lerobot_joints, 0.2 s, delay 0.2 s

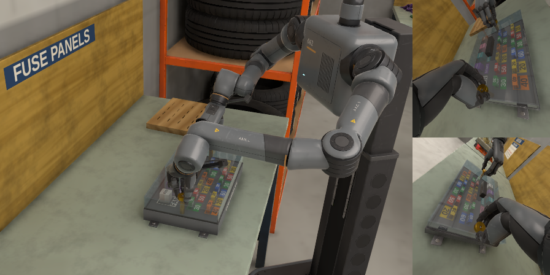R joints 2 57 -39 137 31 -57 19, 417 -122 100, 1 0 -100, 73 68 1, 19, tips 12 30 123, 25 66 125, 6 65 123, -14 43 56. L joints 44 49 -46 86 95 -68 -57, 588 158 101, 0 0 -100, -4 100 0, 19, tips 21 -30 123, 25 -67 125, 6 -65 124, -14 -43 56. Torso joints 754. Base. Camera 884 1236 872, -28 -84 -46, -96 28 5
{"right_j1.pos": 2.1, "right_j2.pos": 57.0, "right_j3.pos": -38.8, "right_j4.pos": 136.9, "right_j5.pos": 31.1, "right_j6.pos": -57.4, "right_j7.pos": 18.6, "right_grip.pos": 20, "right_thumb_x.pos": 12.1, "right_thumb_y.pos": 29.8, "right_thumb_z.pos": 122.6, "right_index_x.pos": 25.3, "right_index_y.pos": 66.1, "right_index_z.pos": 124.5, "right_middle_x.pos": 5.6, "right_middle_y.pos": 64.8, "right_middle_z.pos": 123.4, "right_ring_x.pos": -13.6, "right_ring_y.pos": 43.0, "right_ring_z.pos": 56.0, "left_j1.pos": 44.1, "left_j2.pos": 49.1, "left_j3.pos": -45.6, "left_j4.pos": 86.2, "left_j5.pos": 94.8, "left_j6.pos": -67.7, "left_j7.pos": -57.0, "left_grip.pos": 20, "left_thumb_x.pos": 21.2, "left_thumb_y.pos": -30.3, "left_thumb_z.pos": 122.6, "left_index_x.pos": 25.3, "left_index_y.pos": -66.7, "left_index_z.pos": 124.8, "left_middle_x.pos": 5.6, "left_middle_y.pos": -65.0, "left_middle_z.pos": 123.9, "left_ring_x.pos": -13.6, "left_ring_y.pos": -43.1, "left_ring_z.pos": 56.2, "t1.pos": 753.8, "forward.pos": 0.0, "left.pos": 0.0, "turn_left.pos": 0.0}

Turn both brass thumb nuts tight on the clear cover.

{"right_j1.pos": 2.0, "right_j2.pos": 56.9, "right_j3.pos": -38.7, "right_j4.pos": 137.2, "right_j5.pos": 30.6, "right_j6.pos": -58.1, "right_j7.pos": 19.2, "right_grip.pos": 20, "right_thumb_x.pos": 10.1, "right_thumb_y.pos": 28.7, "right_thumb_z.pos": 122.3, "right_index_x.pos": 25.4, "right_index_y.pos": 65.9, "right_index_z.pos": 124.2, "right_middle_x.pos": 5.6, "right_middle_y.pos": 68.0, "right_middle_z.pos": 124.1, "right_ring_x.pos": -13.5, "right_ring_y.pos": 43.0, "right_ring_z.pos": 55.9, "left_j1.pos": 46.8, "left_j2.pos": 46.4, "left_j3.pos": -45.8, "left_j4.pos": 81.0, "left_j5.pos": 98.0, "left_j6.pos": -74.4, "left_j7.pos": -67.9, "left_grip.pos": 4, "left_thumb_x.pos": 17.2, "left_thumb_y.pos": -67.3, "left_thumb_z.pos": 104.6, "left_index_x.pos": 23.3, "left_index_y.pos": -45.3, "left_index_z.pos": 117.5, "left_middle_x.pos": 5.6, "left_middle_y.pos": -45.1, "left_middle_z.pos": 114.9, "left_ring_x.pos": -13.5, "left_ring_y.pos": -43.2, "left_ring_z.pos": 56.3, "t1.pos": 753.9, "forward.pos": 0.0, "left.pos": 0.0, "turn_left.pos": 0.0}
